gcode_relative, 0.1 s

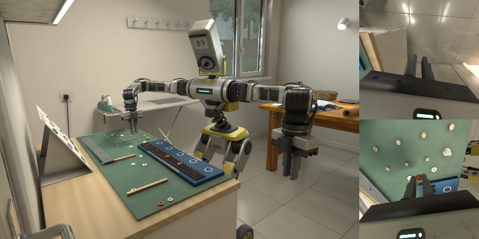R 422 -252 883, 2 12 -99, -99 16 0, 16. L 435 590 931, 0 0 -100, 32 95 0, 14. Base. Camera 1041 791 1245, -66 -71 -25, -72 69 -4

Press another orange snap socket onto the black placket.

T1 G91 G1 X1.4 Y23.8 Z-0.1 A0.0 B0.0 C0.0 S0.0
